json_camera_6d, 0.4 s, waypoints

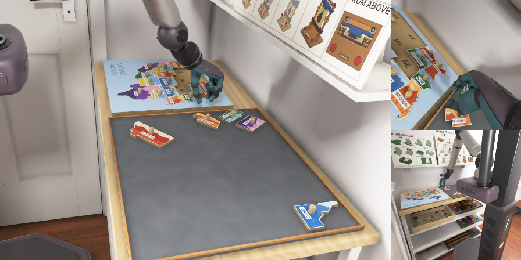R 27 -95 1094, -2 86 52, 83 -27 48, 20, tips 15 29 125, 24 65 126, 6 64 125, -10 41 66, -21 39 60. Base. Camera 511, 6 -87 -49
{"arm": {"position": [0.027, -0.095, 1.094], "rotation": [-0.555, -0.440, 0.706, 0.832, -0.274, 0.483], "gripper": 0.020, "thumb": [0.015, 0.029, 0.125], "index": [0.024, 0.065, 0.126], "middle": [0.006, 0.064, 0.125], "ring": [-0.010, 0.041, 0.066], "little": [-0.021, 0.039, 0.060]}, "base": [0.000, 0.000, 0.000]}

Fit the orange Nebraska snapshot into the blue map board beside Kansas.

{"arm": {"position": [0.036, -0.058, 1.046], "rotation": [-0.739, -0.376, 0.559, 0.673, -0.375, 0.637], "gripper": 0.021, "thumb": [0.015, 0.029, 0.125], "index": [0.024, 0.065, 0.126], "middle": [0.006, 0.064, 0.125], "ring": [-0.010, 0.041, 0.065], "little": [-0.021, 0.039, 0.060]}, "base": [0.000, 0.000, 0.000]}
